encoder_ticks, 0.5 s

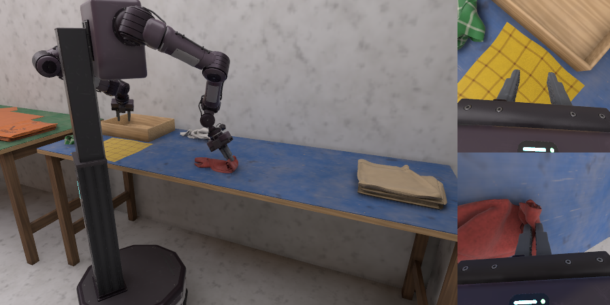R joints 65 12 -119 72 -67 -43 121, 465 -161 47, 35 -42 -84, 53 -65 54, 6. L joints -66 -2 14 135 29 -58 37, 130 422 156, 8 46 -88, 94 -32 -8, 43. Torso joints 908. Base. Camera -232 -1310 576, 48 81 -35, 86 -51 0
2785,2180,690,2867,1289,1555,3423,6,1293,2020,2208,3587,2374,1391,2471,43,908,0,0,2048

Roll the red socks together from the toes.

2693,2031,656,2700,1168,1438,3550,4,1294,2020,2207,3586,2374,1392,2471,43,908,0,0,2048
